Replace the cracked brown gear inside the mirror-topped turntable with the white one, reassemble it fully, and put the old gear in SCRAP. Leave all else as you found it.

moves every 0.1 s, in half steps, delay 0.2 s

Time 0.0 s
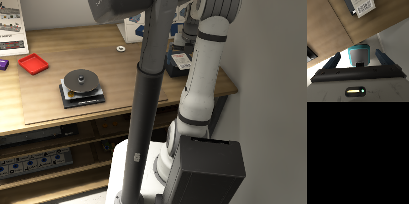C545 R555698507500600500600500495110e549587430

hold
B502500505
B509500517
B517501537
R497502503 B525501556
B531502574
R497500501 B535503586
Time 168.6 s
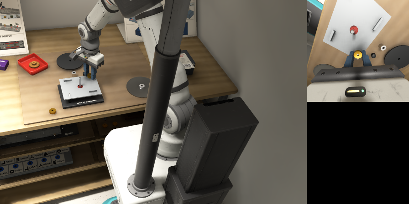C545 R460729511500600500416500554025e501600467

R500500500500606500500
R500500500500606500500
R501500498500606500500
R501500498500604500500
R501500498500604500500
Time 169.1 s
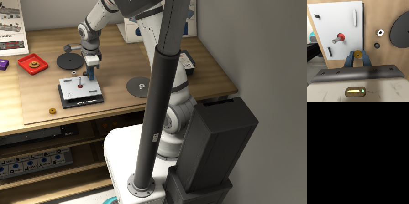C545 R460729512500600500481500598025e501600467

R501500498500606500500
R501500498500606500500
R501498498500606500500
R501498498500606500500
R501498498500606500500
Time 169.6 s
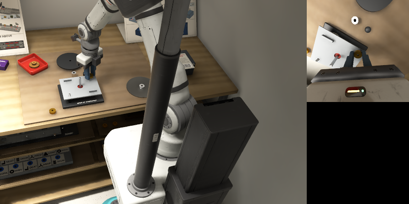C545 R460729512500600500571500571025e501600467

R501498498500606500500
R501498498500606500500
R501498498500606500500
R501498498500604500500
R501498498500604500500
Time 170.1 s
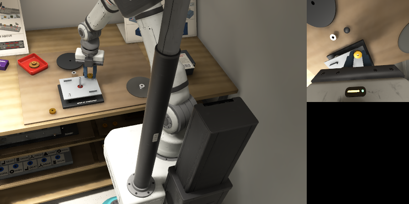C545 R460729512500600500598500480025e501600467

R501498498500606500500
R501498498500606500500
R501498498500606500500
R501498498500606500500
R501498498500606500500
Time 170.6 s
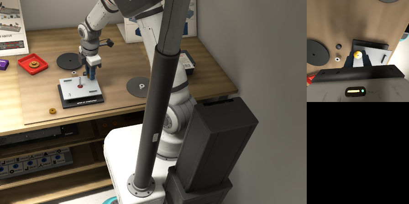C545 R460729512500600500538500408025e501600467

R501498498500606500500
R500498500500598500510
R500498500500562500508
hold
hold
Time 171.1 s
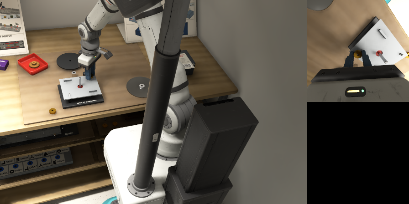C545 R460729512500600500449500414030e501600467

R500500500500492500500
R500500500500456500500
R500500500500418500500
R500500500500398500500
R501500498498396499500
